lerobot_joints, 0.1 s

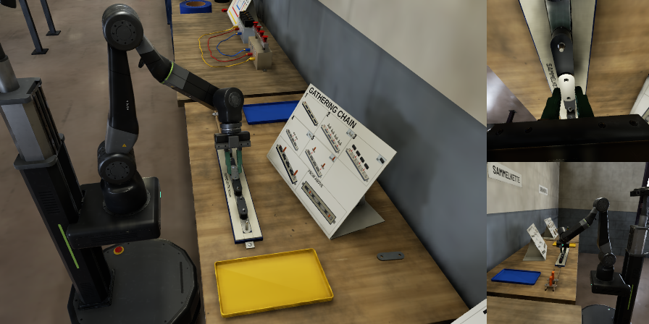R joints -9 20 108 -31 61 116, 437 -102 56, 0 -46 -89, 100 0 0, 23. Torso joints 346. Base. Camera 301 -1015 793, 14 78 -61, 98 -17 0
{"j1.pos": -8.6, "j2.pos": 19.8, "j3.pos": 108.0, "j4.pos": -31.5, "j5.pos": 60.8, "j6.pos": 116.2, "grip.pos": 21, "t1.pos": 345.7, "forward.pos": 0.0, "left.pos": 0.0, "turn_left.pos": 0.0}

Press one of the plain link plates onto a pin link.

{"j1.pos": -8.5, "j2.pos": 19.5, "j3.pos": 107.6, "j4.pos": -31.2, "j5.pos": 61.4, "j6.pos": 115.7, "grip.pos": 0, "t1.pos": 346.0, "forward.pos": 0.0, "left.pos": 0.0, "turn_left.pos": 0.0}
